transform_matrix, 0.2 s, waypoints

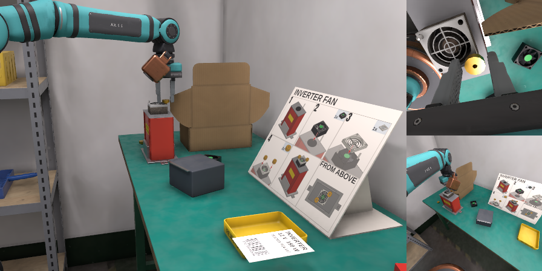R 709 -33 207, 0 0 -100, 81 -58 0, 34. Camera -136 -1016 411, 70 67 -25, 69 -72 0
matrix: 0.581 0.814 0.002 0.709 0.814 -0.581 -0.004 -0.033 -0.002 0.004 -1.000 0.207; gripper: 0.034

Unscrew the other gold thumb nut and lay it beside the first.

matrix: 0.943 0.334 -0.002 0.709 0.334 -0.943 -0.004 -0.034 -0.003 0.003 -1.000 0.207
